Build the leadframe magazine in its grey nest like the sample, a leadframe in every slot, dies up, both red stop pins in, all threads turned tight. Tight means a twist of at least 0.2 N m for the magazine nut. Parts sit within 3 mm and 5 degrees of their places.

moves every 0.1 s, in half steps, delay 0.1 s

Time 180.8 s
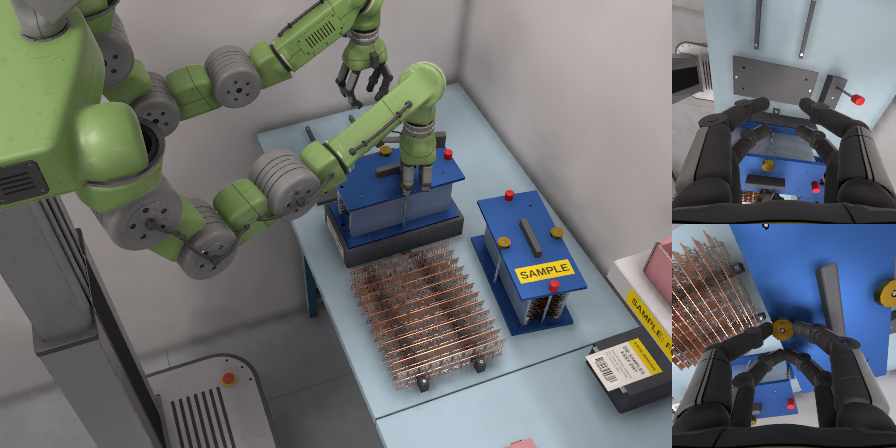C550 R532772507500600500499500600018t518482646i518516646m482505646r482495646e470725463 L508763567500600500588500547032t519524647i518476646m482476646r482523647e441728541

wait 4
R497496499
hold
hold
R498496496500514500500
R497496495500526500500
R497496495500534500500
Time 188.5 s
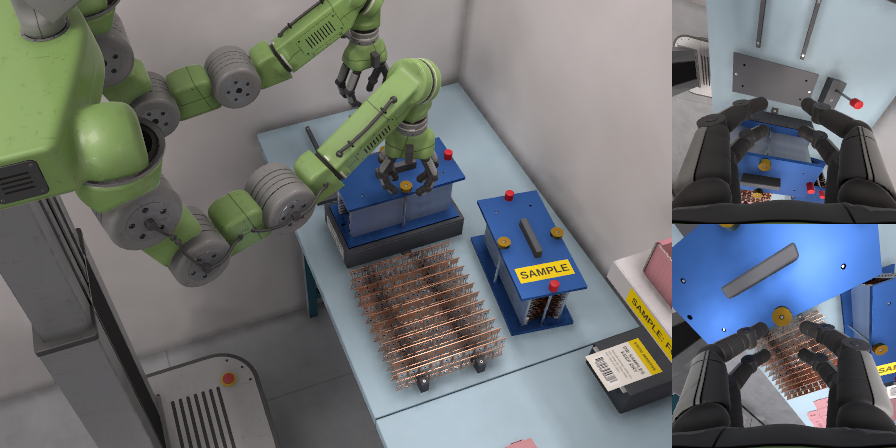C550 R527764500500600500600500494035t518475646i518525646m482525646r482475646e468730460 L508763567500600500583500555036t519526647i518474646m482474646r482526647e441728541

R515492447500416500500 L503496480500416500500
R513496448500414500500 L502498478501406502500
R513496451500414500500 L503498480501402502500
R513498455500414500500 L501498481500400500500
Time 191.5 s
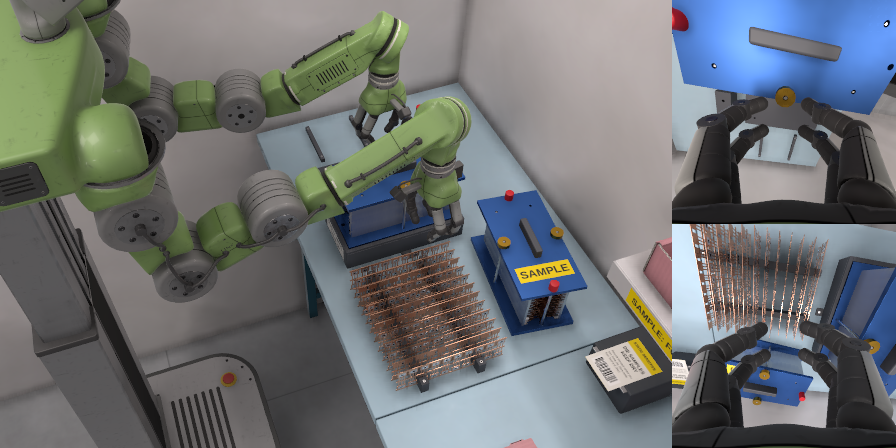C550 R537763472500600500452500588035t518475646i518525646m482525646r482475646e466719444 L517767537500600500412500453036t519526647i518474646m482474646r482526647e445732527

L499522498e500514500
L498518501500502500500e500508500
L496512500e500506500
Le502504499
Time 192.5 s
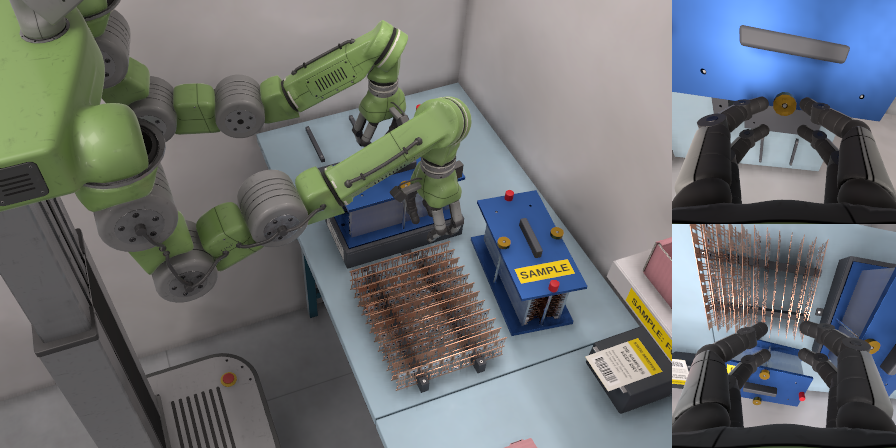C550 R537763472500600500452500588035t518475646i518525646m482525646r482475646e466719444 L517772537500600500411500455032t519524647i518476646m482475646r482524647e444735527

Lt500495500i500504500m500504500r500494499
Lt500495500i500504500m500504500r500494500
Lt499500500i500504500m500504500r500495500
Lt500501500i500504500m500504500r500495500
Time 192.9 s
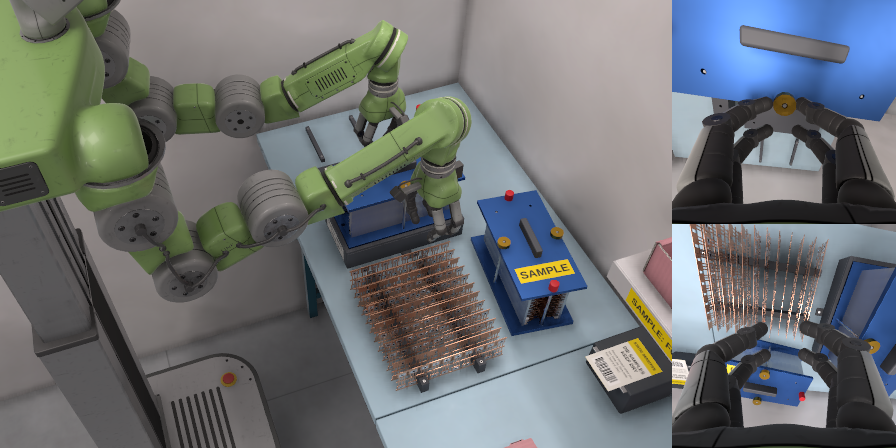C550 R537763472500600500452500588035t518475646i518525646m482525646r482475646e466719444 L517772537500600500411500455023t519519647i518480646m482480646r482517646e444735527

Li500499500m500504500r500495500
Li500499500m500504500r500495500
Lm500504500r500495500
Lm500504500r500495500
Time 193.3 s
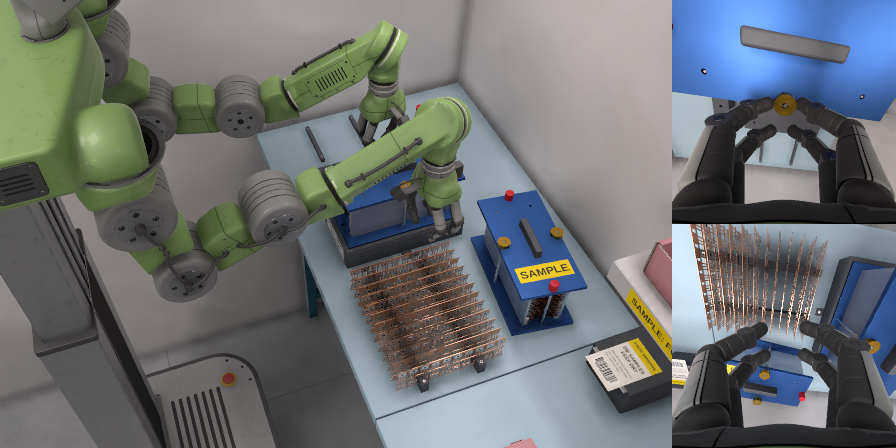C550 R537763472500600500452500588035t518475646i518525646m482525646r482475646e466719444 L517772537500600500411500455024t519520647i518480647m482485646r482511647e444735527

Lm500504500r500495500
Lm500504500r500495500
R497498499 Lm500504500
Lm500504500
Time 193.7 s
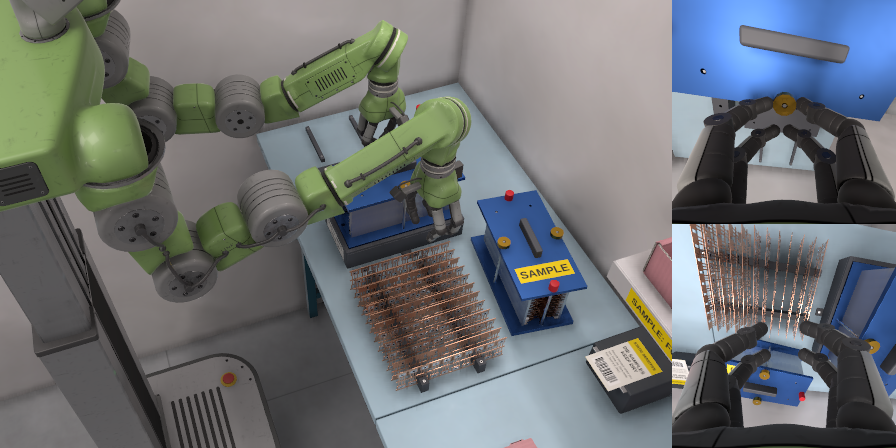C550 R537763472500600500452500588035t518475646i518525646m482525646r482475646e466719444 L517772537500600500411500455024t519520647i518480647m482489646r482506647e444735527

Lm500505500
Lm500505500
Lt500498499i500502499m500502499r500498498
Lt500486495i500519493m500518490r500480489
Lt500474488i500535482m500533478r500464476
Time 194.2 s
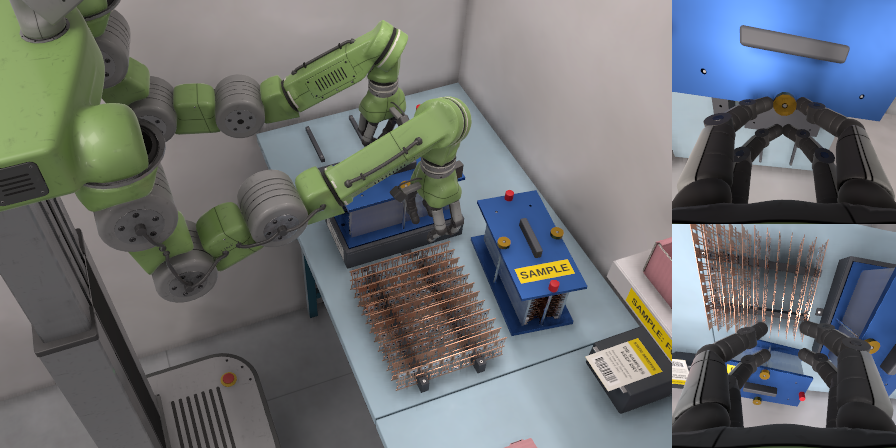C550 R537762472500600500452500588035t518475646i518525646m482525646r482475646e466719444 L517772537500600500411500455024t519520647i518480646m482492647r482506647e444735527

Lt500467482i500543472m500542467r500457464
Li500542473m500541468r500458465
hold
Lr500459466
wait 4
L500496500
hold
hold
hold
L500496500499514498500
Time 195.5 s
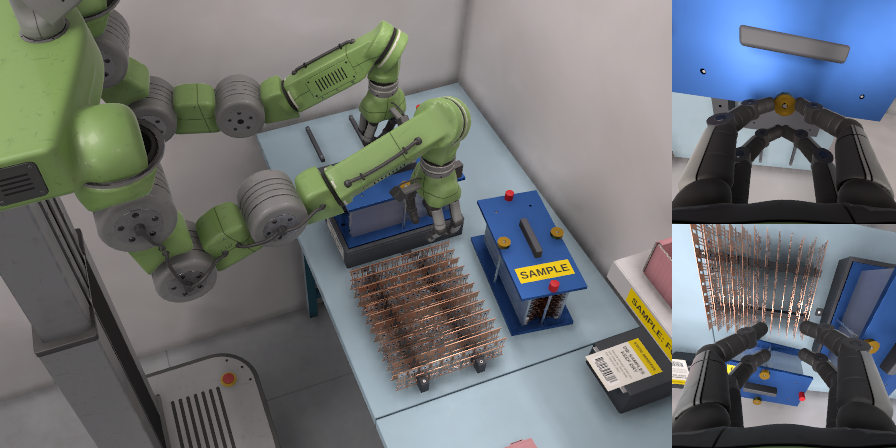C550 R536762472500600500452500588035t518475646i518525646m482525646r482475646e466719444 L517772537500600500411500455017t519517646i518484645m482493646r482502646e444735527

L503496501499528498500
L503496501500534500500
L503496501500532500500
L502496499500520500500
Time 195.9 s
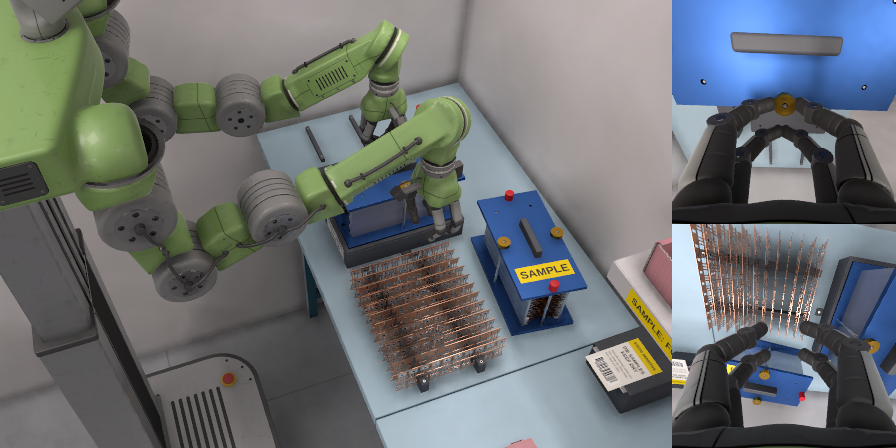C550 R537762472500600500452500588035t518475646i518525646m482525646r482475646e466719444 L517772537500600500405500469017t519517646i518484645m482493646r482502646e445735527

L500496500
Le493474499
Le493474499
Le493478499
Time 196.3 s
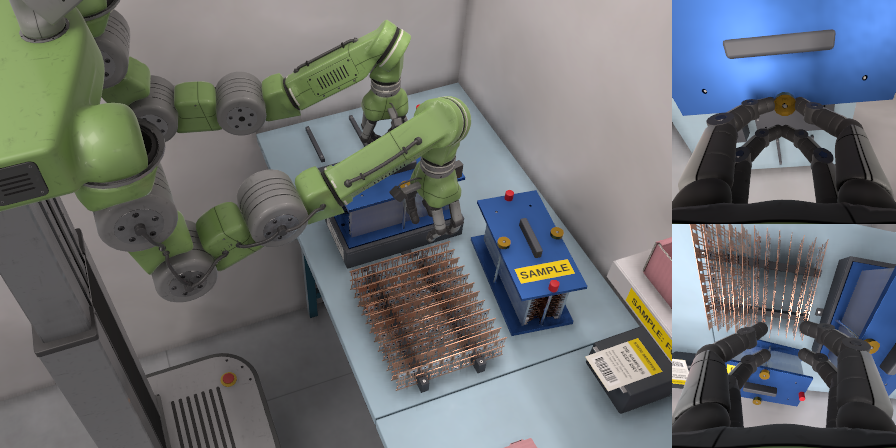C550 R536762472500600500452500588035t518475646i518525646m482525646r482475646e466719444 L518772537499600500402499478017t519517646i518484645m482493646r482502646e445734528

L499496498499500498500
hold
L499496498499502498500
L500496500500512500500
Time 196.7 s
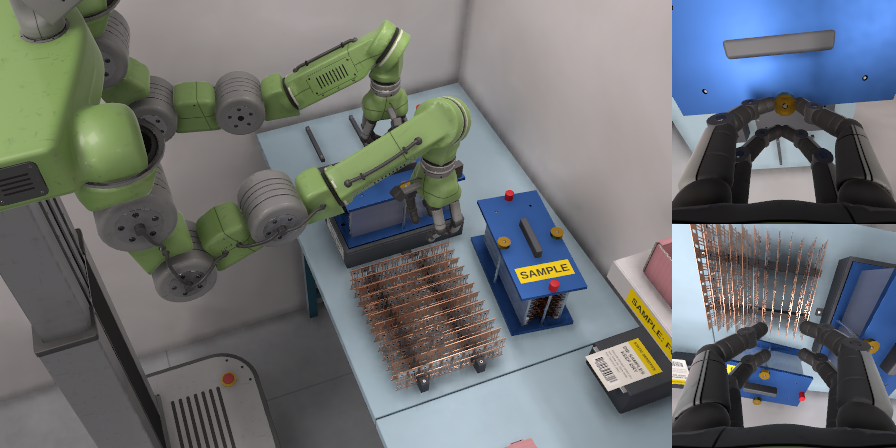C550 R536762472500600500452500588035t518475646i518525646m482525646r482475646e466719444 L518772537500600500402500478017t519517646i518484645m482493646r482502646e445734528

L502496499500522500500
L504496498500526500500
L504496498499528498500
L504496498499528498500
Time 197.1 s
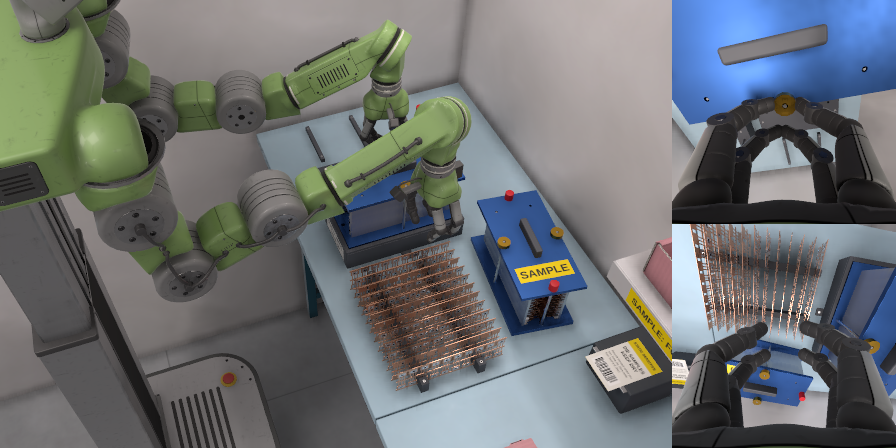C550 R537762472500600500452500588035t518475646i518525646m482525646r482475646e466719444 L518772537500600500400500490017t519517646i518484645m482493646r482502646e445733528

L504496498500528500500
L502496499502518499500
hold
hold
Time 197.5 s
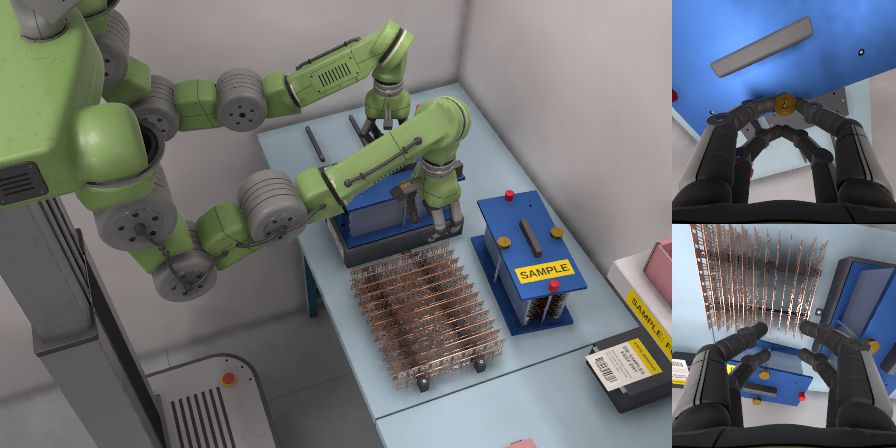C550 R537762472500600500452500588035t518475646i518525646m482525646r482475646e466719444 L519772537500600500400500508017t519517646i518484645m482493646r482502646e446732527

Le501476502
Le501474502
hold
L499496498499502498500
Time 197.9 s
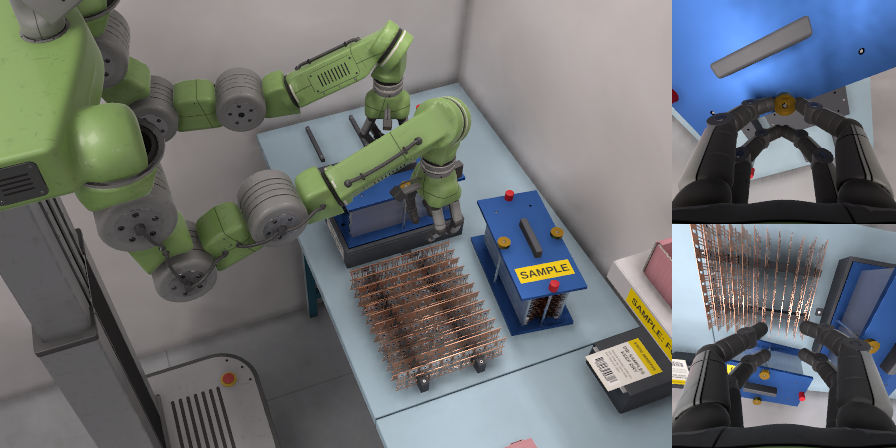C550 R536762472500600500452500588035t518475646i518525646m482525646r482475646e466719444 L519772537500600500400500508017t519517646i518484645m482493646r482502646e445731527

L501496497499516498500
L504496498500526500500
L504496498500522500500
hold
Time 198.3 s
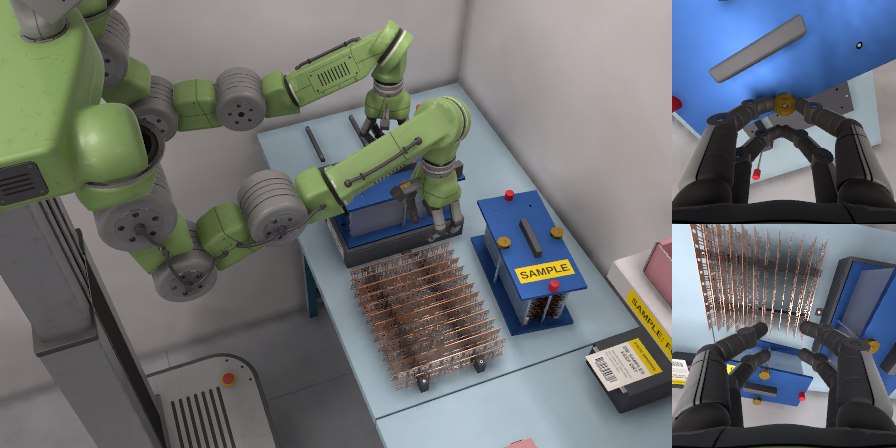C550 R537762472500600500452500588035t518475646i518525646m482525646r482475646e466719444 L520772537500600500402500518017t519517646i518484645m482493646r482502646e445731527

L499496498i501541474
Li501541473
L499496498500502500500i501541473
L501496497500514500500i501541473
L503496496500528500500i502541473
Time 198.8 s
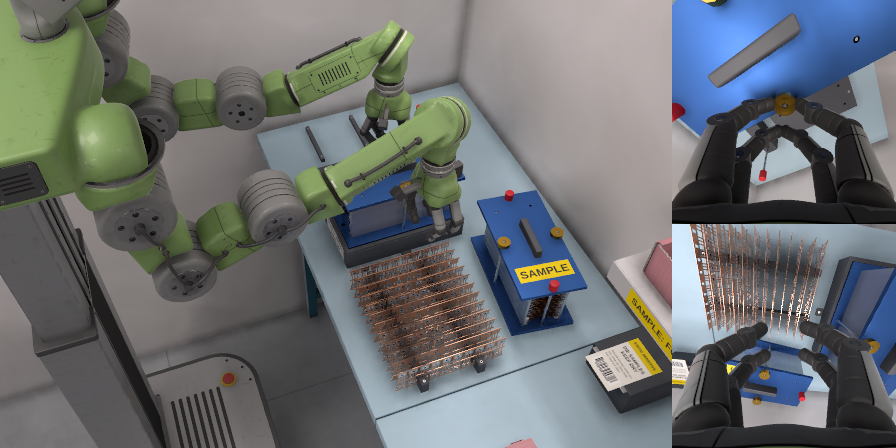C550 R537762472500600500452500588035t518475646i518525646m482525646r482475646e466719444 L520772537500600500403500523017t519517646i518484645m482493646r482502646e446730527

L504496495499534498500i502541474
L504496495499536498500i502541473
L504496495500536500500i502541474
L504496495500534500500t499469482i502541473
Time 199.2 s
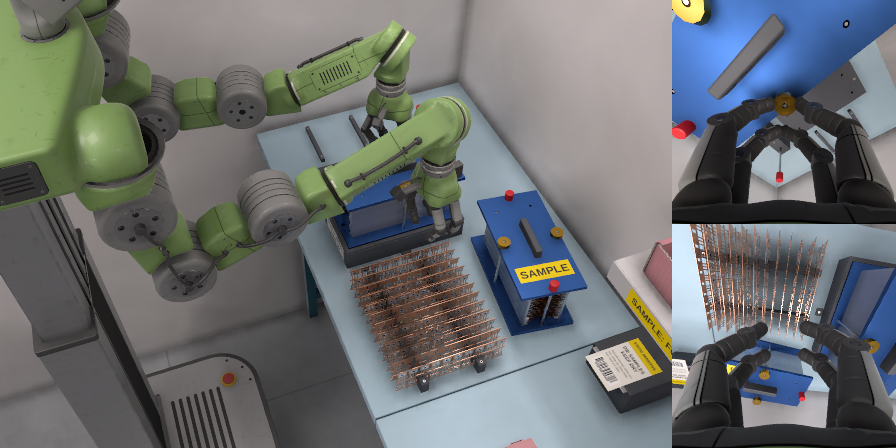C550 R536762472500600500452500588035t518475646i518525646m482525646r482475646e466719444 L521772537500600500410500543017t519517646i518484645m482493646r482502646e446729527

L502496495500522500500i502541473
Li502541474
L499496498i502541474
Li502541474
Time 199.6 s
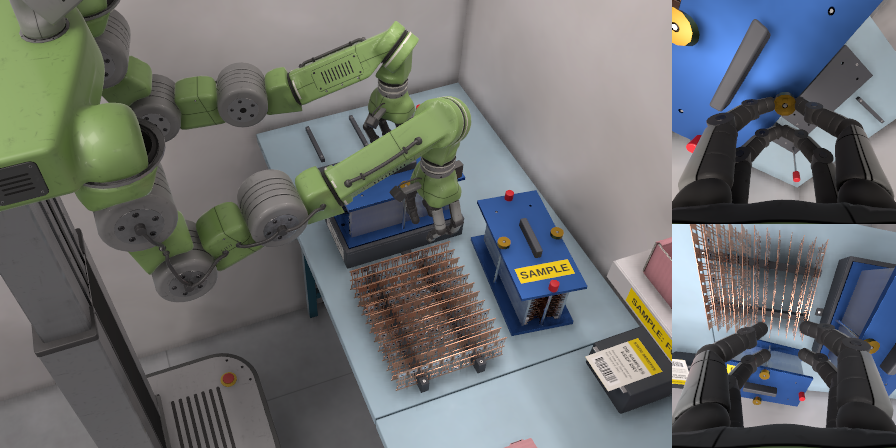C550 R537762472500600500452500588035t518475646i518525646m482525646r482475646e466719444 L521772536500600500418500557017t519517646i518484645m482493646r482502646e447728527

L499496498499502498500i502541473
L500496496499514498500i502541473
L502496495500528500500i502541474
L503496494500536500500i502541473
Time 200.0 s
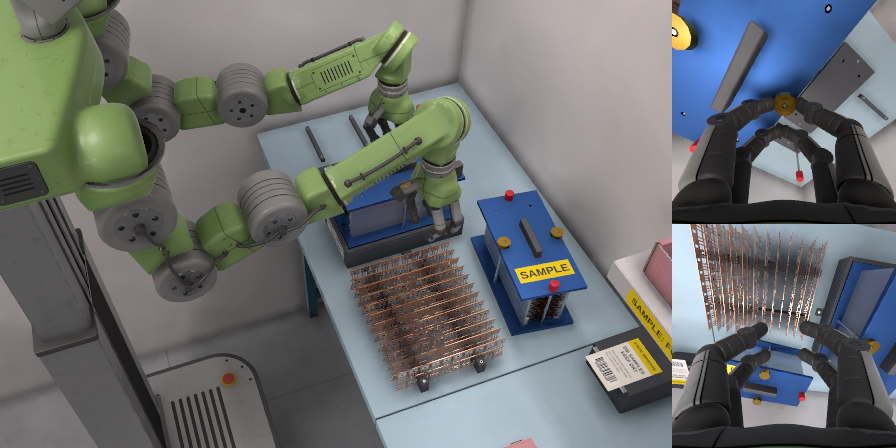C550 R536762472500600500452500588035t518475646i518525646m482525646r482475646e466719444 L521772536500600500421500562017t519517646i518484645m482493646r482502646e446728527

L503496494500536500500i502541473
L501496493500536500500i502541474
L501496493500534500500i502541473
L500496496500524500500i502541473
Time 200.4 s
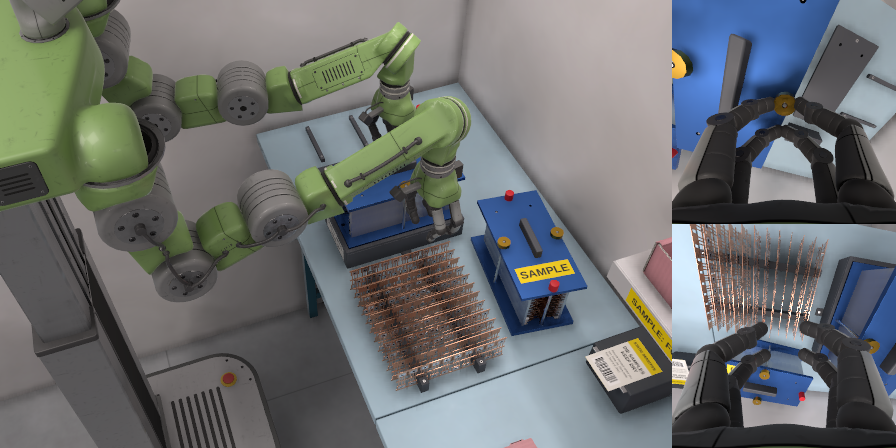C550 R537762472500600500452500588035t518475646i518525646m482525646r482475646e466719444 L522772535500600501439500579017t519517646i518484645m482493646r482502646e447727527

L498496496i502541473
Li503541473
Li503541473
Lt499475488i502533482m500533478r500467476
L497496499497496499500t500491497i501512496m500513495r500487494
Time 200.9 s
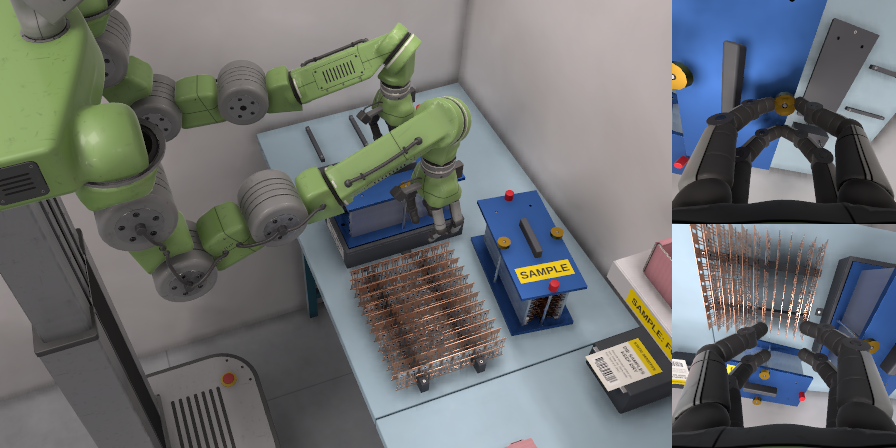C550 R537763472500600500452500588035t518475646i518525646m482525646r482475646e466719444 L522772535500600501445499583017t519517646i518484645m482493646r482502646e447726526

L497496499497494499500t500501500i500500501m500500501r500501500
L497496499500492500500t500501500i500499500m500499500
L497498499501490502500t500501499i500498499m500499499r500501499
L496498500500490500500t500501499i500498499m500498499r500501499
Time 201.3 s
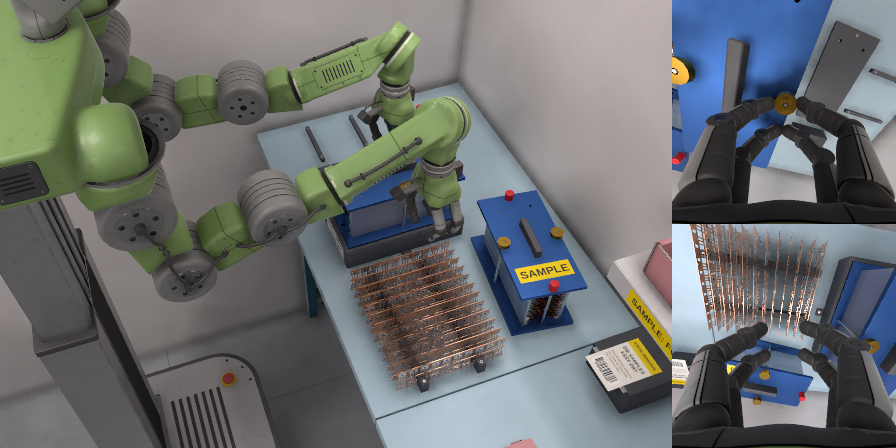C550 R537762472500600500452500588035t518475646i518525646m482525646r482475646e466719444 L523772535500600500441500581022t520520647i518482646m482491647r482505647e447726527

L496498500500486500500t500504500i500494500m500493500r500506500
L493498504500466500500t499509500i500491501m500485500r500515500
L490500507500442500500t499509500i500494500r500518500
L489500508500428500500t499504500i500498500r500515500
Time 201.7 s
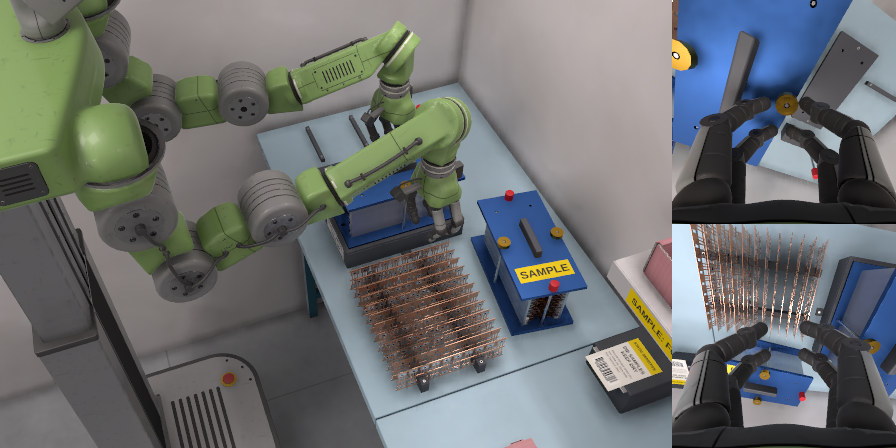C550 R537763472500600500452500588035t518475646i518525646m482525646r482475646e466719444 L522772536500600500423500563037t519528646i518475646m482480646r482516646e447728527

L488500506500426500500t499499500
L487498505500426500500t500496500m500498500
L486498503500432500500t500496500
L490498503500456500500
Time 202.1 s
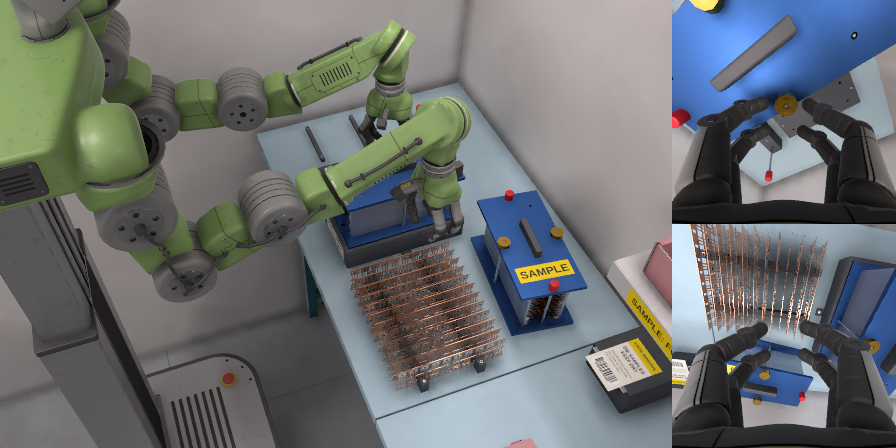C550 R537763472500600500452500588035t518475646i518525646m482525646r482475646e466719444 L520772537500600500402500522035t518527646i518475646m482476646r482524646e446731527

hold
hold
hold
L497498499500500500500t500496500i500504500m500504500r500496500
hold
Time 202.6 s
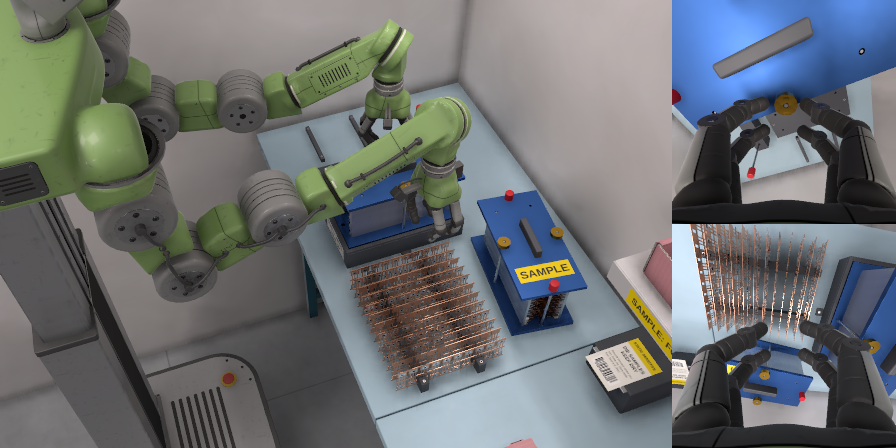C550 R537763472500600500452500588035t518475646i518525646m482525646r482475646e466719444 L519772537500600500400500509033t519525646i518475646m482475646r482525646e446732527

Lt500496500m500504500
Lt500496500i500503500m500504500r500496500
Lt500499500i500503500m500504500r500496500
Lt500501500i500503500m500504500
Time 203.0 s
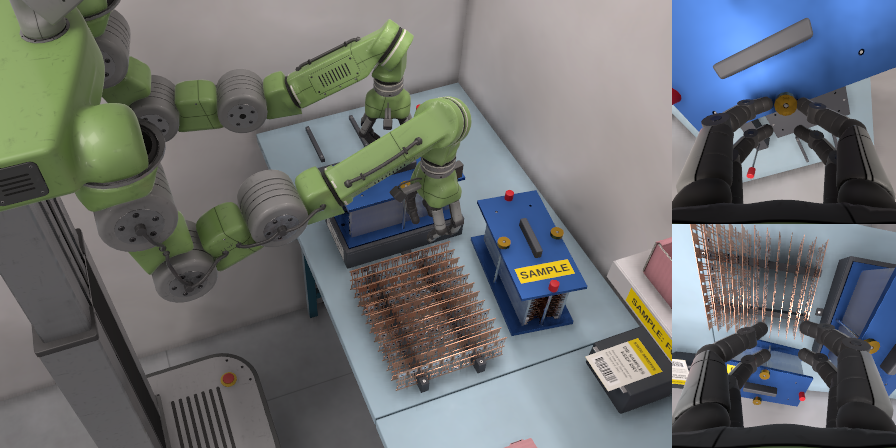C550 R537762472500600500452500588035t518475646i518525646m482525646r482475646e466719444 L519772537500600500400500509025t519520646i518480646m482480646r482520646e446732527

Li500503501m500504500r500496500
Li500503501m500504500r500496500
Li500504500m500504500r500496500
Li500505500m500504500r500496500
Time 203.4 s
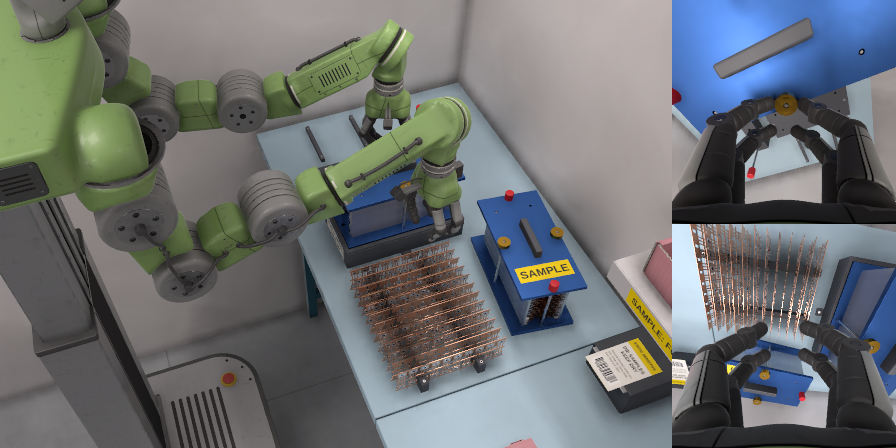C550 R537763472500600500452500588035t518475646i518525646m482525646r482475646e466719444 L519772537500600500400500509023t519522646i518483647m482485646r482516646e446732527

Li500501500m500504500r500496500
Lm500504500r500496500
Lm500504500r500496500
L496500500m500505500r500496500
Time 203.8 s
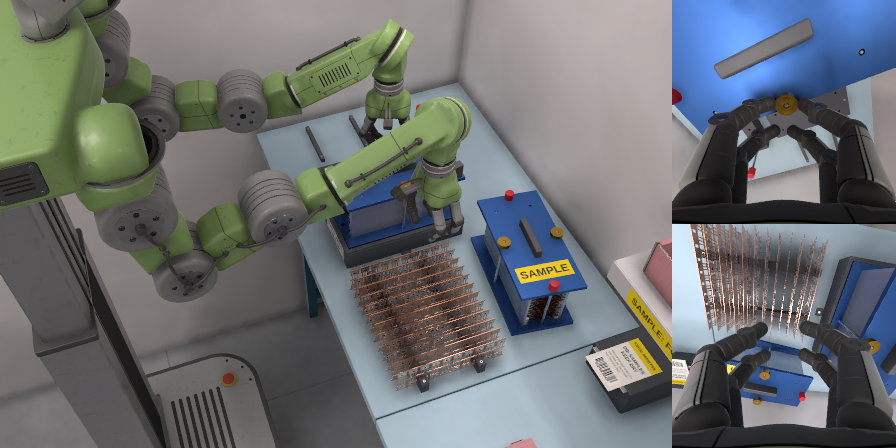C550 R537763472500600500452500588035t518475646i518525646m482525646r482475646e466719444 L519772537500600500400500509023t519522646i518483647m482489646r482511646e446732527

Lr500496500
Lm500505500r500496500
Lm500504500r500496500
Lt500494498i500511496m500508496r500492496
Lt500481493i500528486m500525485r500475485
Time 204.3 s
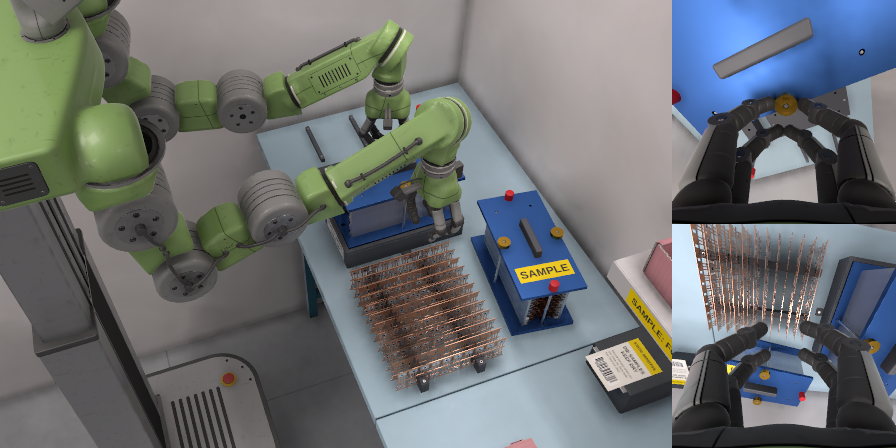C550 R537763472500600500452500588035t518475646i518525646m482525646r482475646e466719444 L519772537500600500400500509023t519522646i518483647m482494647r482507647e446732527

Lt500471486i500542474m500538471r500463472
Lt500469483i500544469m500540467r500460468
Lt500469483i500544470m500540468
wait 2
L499496498500514500500
L502496499500528500500
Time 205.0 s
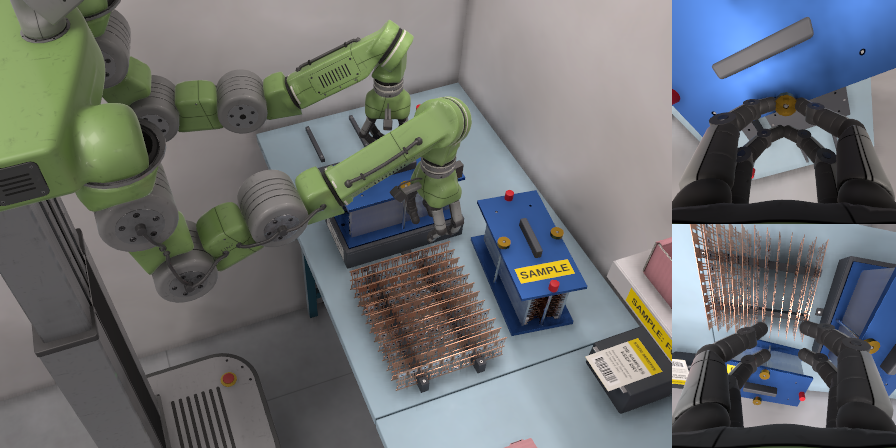C550 R537763472500600500452500588035t518475646i518525646m482525646r482475646e466719444 L519772537500600500400500508017t519518645i518485646m482496645r482505645e446733527

L502496499500534500500
L501496497500532500500
L499496498500522500500
hold
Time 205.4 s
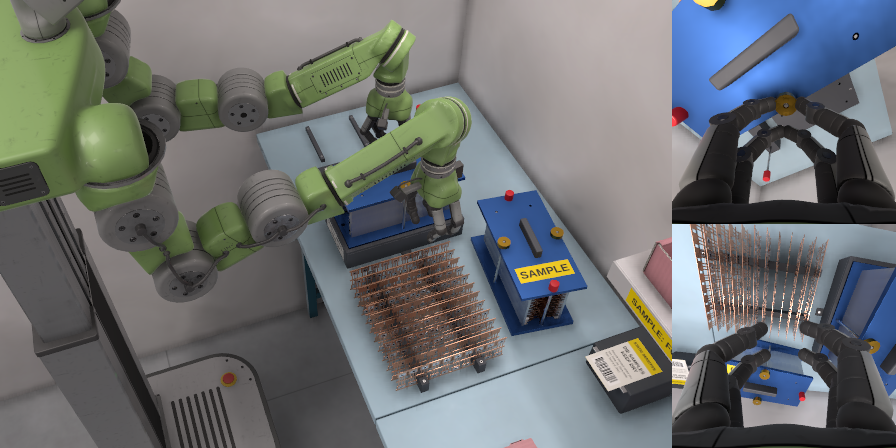C550 R537763472500600500452500588035t518475646i518525646m482525646r482475646e466719444 L520772537500600500404500528017t520518645i518485646m482496645r482505645e446731527

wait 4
L495496498
hold
hold
L496496497498516501500
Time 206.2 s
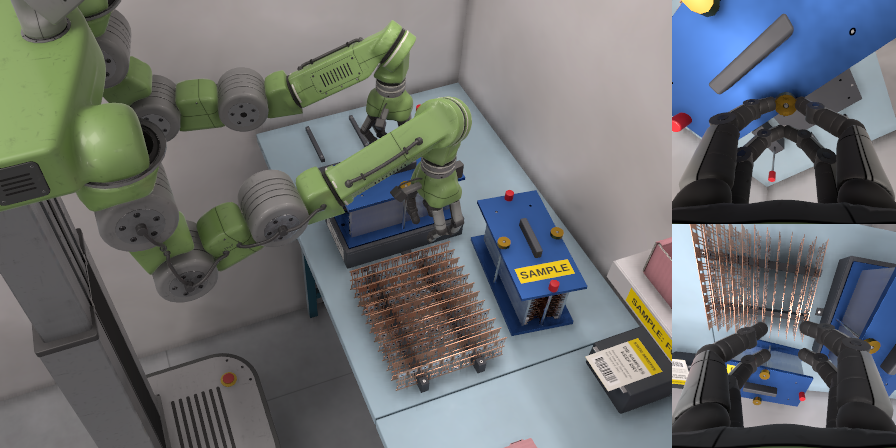C550 R537763472500600500452500588035t518475646i518525646m482525646r482475646e466719444 L520772537500600500405500532017t520518645i518485646m482496645r482505645e446731527

L498496496498530501500
L500496496500538500500
L500496496499538498500i501544470
L500496496499538498500t498470484i501544470
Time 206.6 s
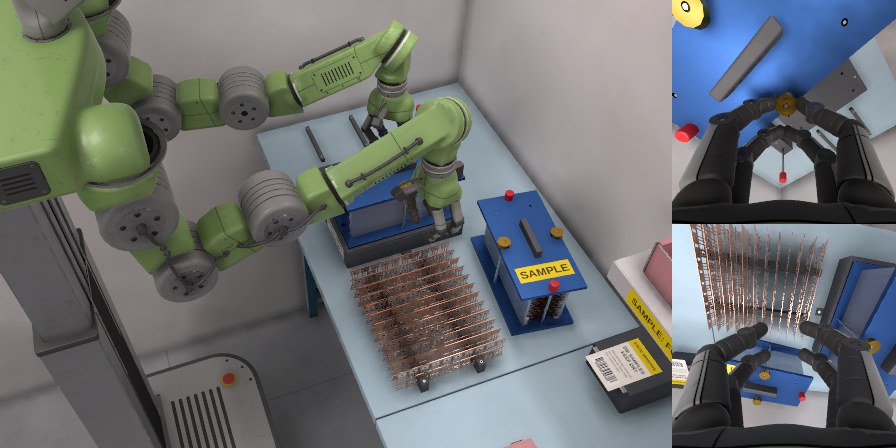C550 R537763472500600500452500588035t518475646i518525646m482525646r482475646e466719444 L521772536500600500411500546017t520518645i518485646m482496645r482505645e446730527

L499496494500536500500i501544470
L498496496500526500500i502544470
L496496497i502544470
Li502544470
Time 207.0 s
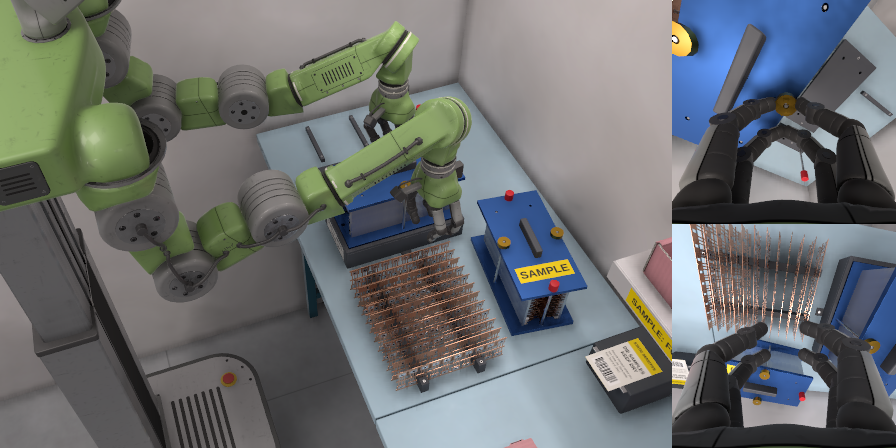C550 R537763472500600500452500588035t518475646i518525646m482525646r482475646e466719444 L522772536500600500423500564017t519518645i518485646m482496645r482505645e447729527

Li502544470
L495496498500504500500i502544470
L496496497500516500500i502544470
L498496496500530500500i502544470
L499496494498538501500i502544470
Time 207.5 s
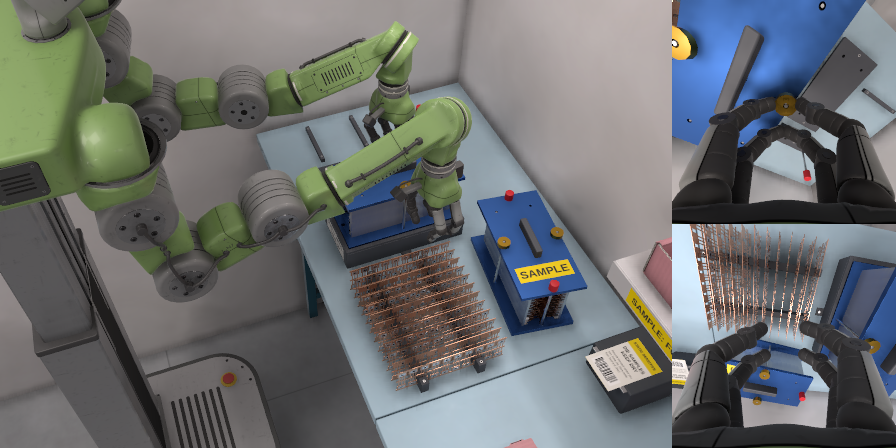C550 R537763472500600500452500588035t518475646i518525646m482525646r482475646e466719444 L522772536501600500426500567018t519518645i518485646m482496645r482505645e447729527

L499496494500540500500i502544470
L497496495500540500500i502544470
L497496495500536500500i502544470
L498496496500524500500i502544470
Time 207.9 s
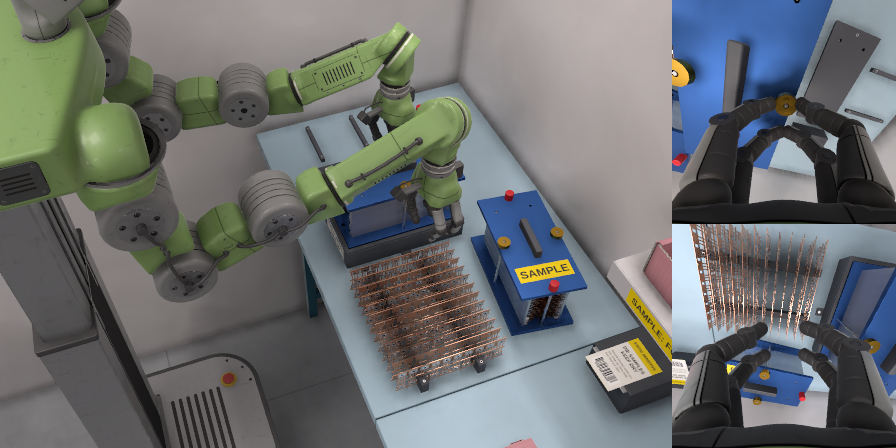C550 R537763472500600500452500588035t518475646i518525646m482525646r482475646e466719444 L522772535500600500445500584018t519518645i518485646m482496645r482505645e447728526

Li502543471
L505496504500504500500i502542471
Li502542471
Li502542471
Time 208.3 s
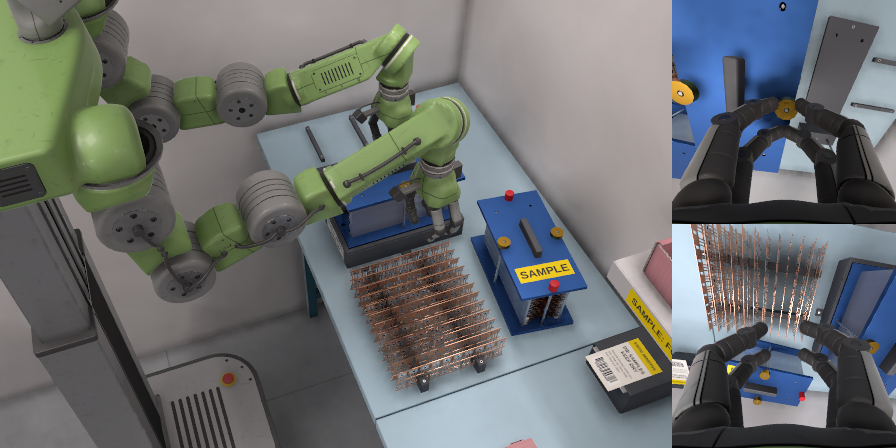C550 R536762472500600500452500588035t518475646i518525646m482525646r482475646e466719444 L522772534500600499454500589015t518518645i518487646m482496645r482505645e447727526

Lt500476489i502533480m500532478r500468479
L503496505502496499500t500492497i501513495m500512494r500488494
L503496505502492499500t500501500i500500501m500499500r500501500
L501496506500490500500t500501500i500499500
